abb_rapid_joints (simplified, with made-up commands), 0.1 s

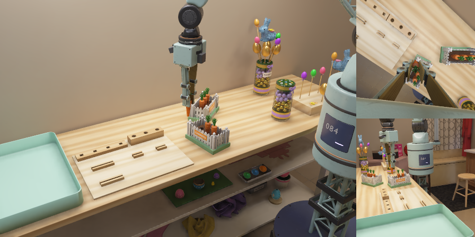R joints 39 38 120 0 20 22, 543 -409 953, 1 -1 -100, -87 -49 -1, 23. Torso joints 203. Base. Camera 1193 645 1543, -43 -76 -48, -87 50 0
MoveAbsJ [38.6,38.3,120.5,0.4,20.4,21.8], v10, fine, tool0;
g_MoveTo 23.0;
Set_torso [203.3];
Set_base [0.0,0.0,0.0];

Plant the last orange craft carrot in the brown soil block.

MoveAbsJ [39.5,37.9,124.3,-0.2,17.9,30.5], v300, fine, tool0;
g_MoveTo 19.1;
Set_base [0.1,0.0,0.0];
